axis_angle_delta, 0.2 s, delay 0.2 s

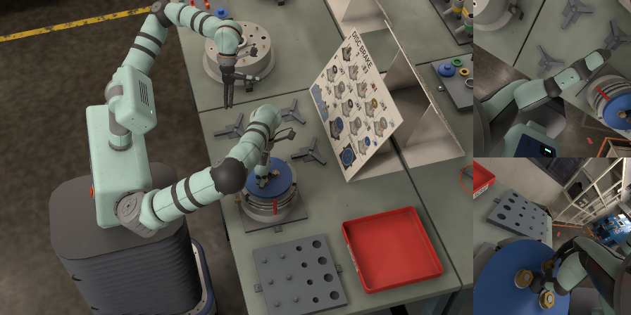R 455 -152 1021, 1 0 -100, -48 -87 0, 6, tips 14 25 90, 15 51 92, 5 37 55. L 419 113 1112, -21 -89 -41, 9 -44 89, 71, tips 101 -4 42, 19 -89 104, 4 -85 108. Base. Camera 246 -1158 2545, 8 59 -80, 97 -23 -7

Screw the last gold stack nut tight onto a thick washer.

right position: 0.1 0.2 -0.2; rotation: 0.01 0.00 -1.00 51.1; gripper: 0.0; thumb: 0.1 0.3 -0.1; index: 0.1 -0.4 -0.2; middle: 0.0 0.0 0.1
left position: 0.0 0.0 0.0; gripper: 7.1; thumb: 0.0 0.0 0.0; index: 0.0 -0.1 0.0; middle: 0.0 -0.1 -0.1
base: 0.0 0.0 0.0
